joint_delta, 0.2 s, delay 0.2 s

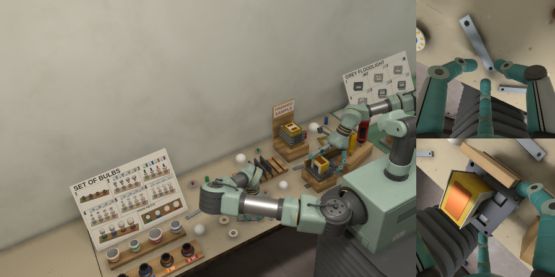R joints 92 48 -105 113 -94 59 -49, 451 -122 104, 0 50 -87, 0 -87 -50, 137, tips 0 -112 126, 53 25 148, -53 24 148. L joints 100 53 -124 118 -119 76 18, 414 281 36, 0 0 -100, 90 -43 0, 29, tips 0 22 146, 19 -11 146, -19 -11 146. Torso joints 349. Base. Camera -520 794 1344, 72 -28 -63, -44 -89 -12

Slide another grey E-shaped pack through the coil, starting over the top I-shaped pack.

R501499500500500501501505t500500501i507505500m492504500 L500500500500500500500501t500500500i500499500m500500500 B500500500
